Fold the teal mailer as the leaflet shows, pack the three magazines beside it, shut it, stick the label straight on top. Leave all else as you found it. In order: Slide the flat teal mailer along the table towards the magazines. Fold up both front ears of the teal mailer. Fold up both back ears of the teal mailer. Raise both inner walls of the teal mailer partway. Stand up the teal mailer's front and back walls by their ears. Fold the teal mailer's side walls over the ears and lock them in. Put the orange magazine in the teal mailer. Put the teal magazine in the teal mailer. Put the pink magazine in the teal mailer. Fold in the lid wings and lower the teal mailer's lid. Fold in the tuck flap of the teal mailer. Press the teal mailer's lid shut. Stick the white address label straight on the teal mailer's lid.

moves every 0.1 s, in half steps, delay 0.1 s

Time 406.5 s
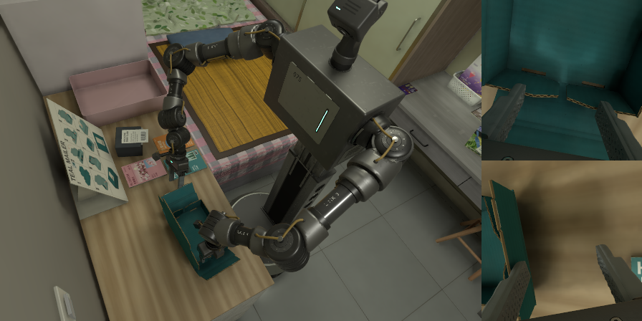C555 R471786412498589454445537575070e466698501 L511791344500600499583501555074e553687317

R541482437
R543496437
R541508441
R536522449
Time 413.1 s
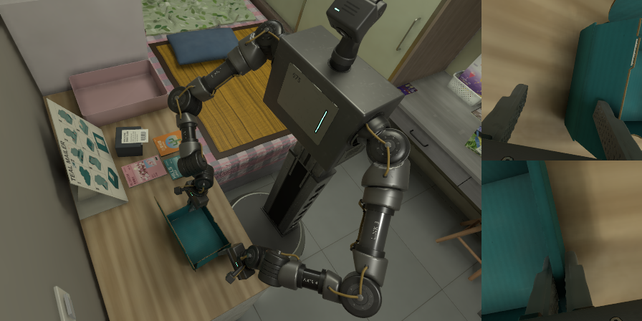C555 R486799393477596485445500583009e476709457 L522783335457589516453463580070e603698293

L474520556
L478528548498500500488
L481534541496500498500
L481536535494500496480e456520531
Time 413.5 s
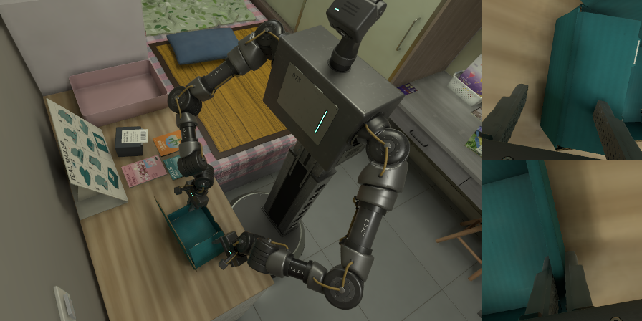C555 R486799393477596485444500583009e476709458 L516787345457589515453464580067e595703299

L486538523487498489500
L493536514479498484497
L498532506473496482500
L502532498471496482493
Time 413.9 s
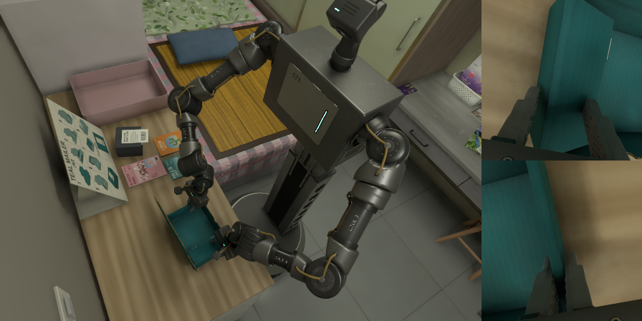C555 R486799393477596485444500583009e476709458 L514793350464593506449476583046e585707305

L504532494473496484500
L505528492477496486492
L507524490481498487500
L505518492487498489493
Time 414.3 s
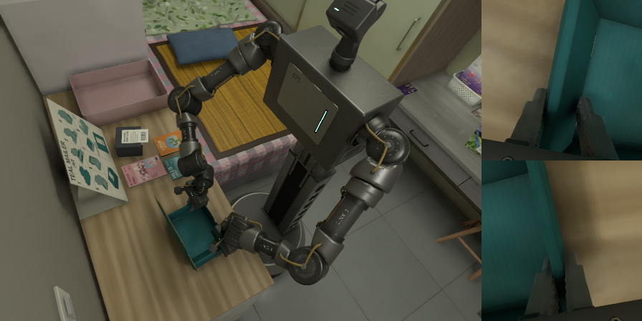C555 R486799393477596485445500583009e476709457 L514798349474596488445496584032e575709314

L507510488492498493500
L507502490
L507498488500500500500
L505496490502502502475
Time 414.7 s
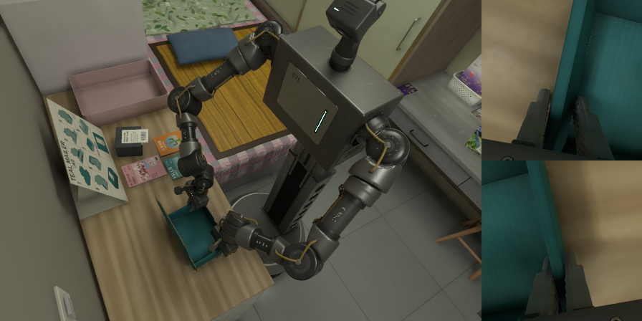C555 R486799393477596484445500583009e476710457 L515799348478596484445501583026e572710317

L503494492
L502496496
L500494502
hold
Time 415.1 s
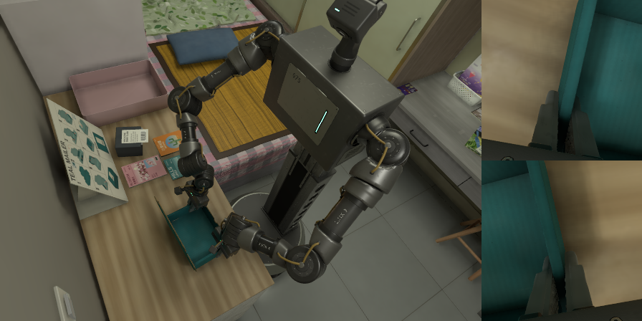C555 R486799393477596484445501583009e476710458 L516799347477596484445501583009e574710315

hold
L500498500502500500500
hold
hold
R494512502 L500508498
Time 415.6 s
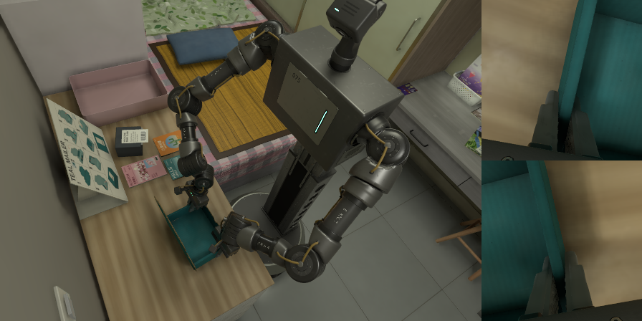C555 R486799393477596484445501583009e476710458 L516798347478596484445501583009e573710315

R492514501502502500510e500498494 L502514494502500500510
R490516505 L507514492
R487514509502500500519 L509508489500504500519
R487510509504486504500 L503502488494516498500e499488488
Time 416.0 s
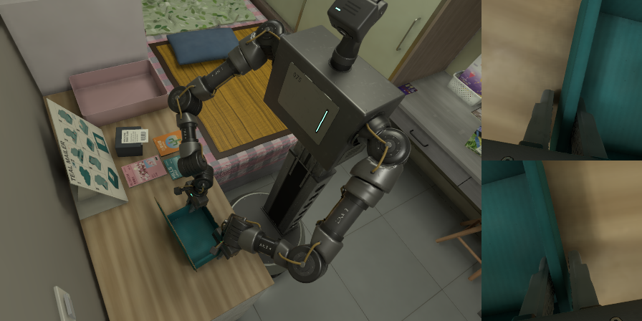C555 R485800394477596485445500583023e475709457 L517800346477596485445500583025e574710315

R491498507505470508511 L501498490488530497511e491482491
R489496509509456515500 L501496488482542497500e487478491
R490494503511450517512 L499494490480552496512e485476491
R486494501514444523500 L495494486474558496500e481474492
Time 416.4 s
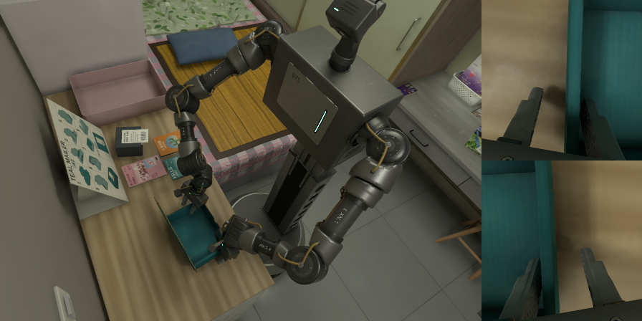C555 R483800394474595483428492569047e474707457 L517800344475595482465508593047e574707313

R486492497514440525515 L491492487472560498515e478474494
R484492497516440525500 L489492487470558498500e474472498
R486490493516442525518 L486488493470558496518
R485486491518444527500 L485486491468556496500
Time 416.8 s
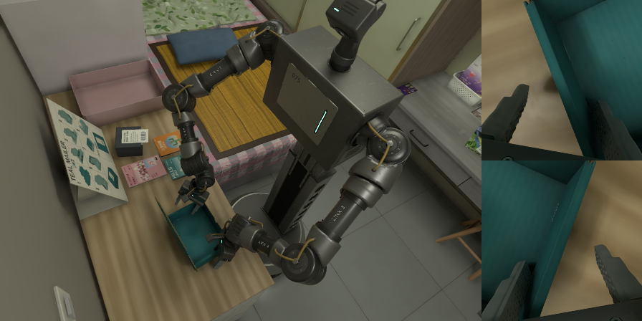C555 R481799393466592480409473532074e471702453 L515798342468592476506527596074e569702312

R487484487518448527523e499472460 L483486493470554496523
R483484485518452527500e499470458 L481484491468548496500
R487484481516454525500e503472458 L478484494470544496500
R493490485519460519500e507478460 L482490501473542492500
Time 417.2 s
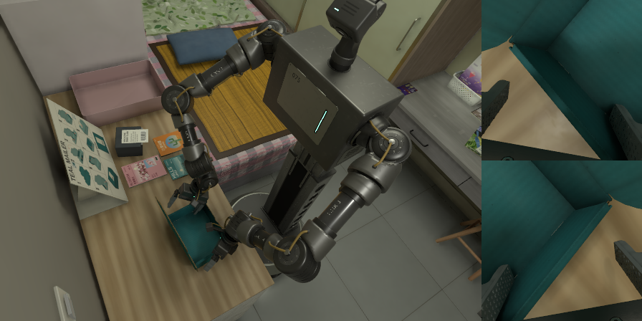C555 R478795390457587476411455495105e471696446 L511795341461587470540545580105e563696313

R503496486521462514500 L487496509477538486500
R505500488521466510500 L491500511481534485500
R505502490522470506495 L493502510487530483495e470484524
R502510494521482494500e507496488 L496508504498520480500e477484516
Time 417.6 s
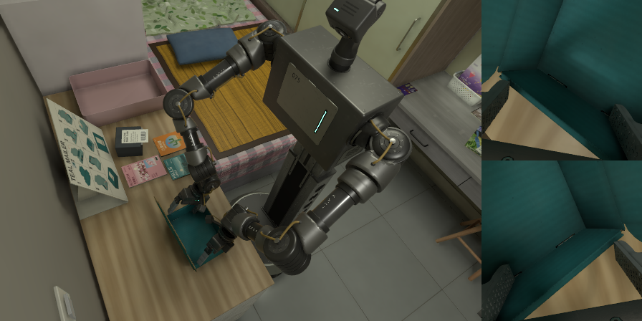C555 R479795387456586475420450467105e473692438 L508794343460586468562551560105e556693317

R498516500517492485500e502500498 L498516498508508479500e487490509
R498522504513498483500 L502522496509500481500
R500530506511500485500 L502530496509500485500
R498536506 L502536494507500486500
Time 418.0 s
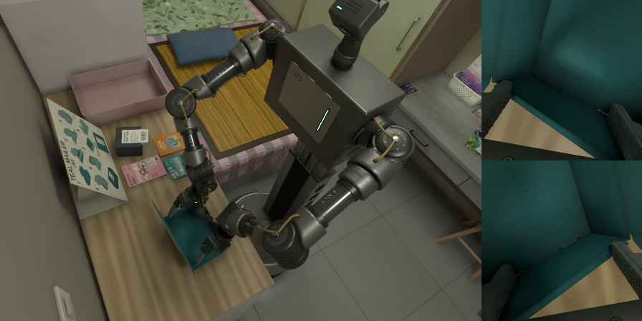C555 R479795385461590480420457459101e474691436 L507794344467590472570543557101e553690319

R496538504 L501538492
R496536504509498489500
R496536504
hold
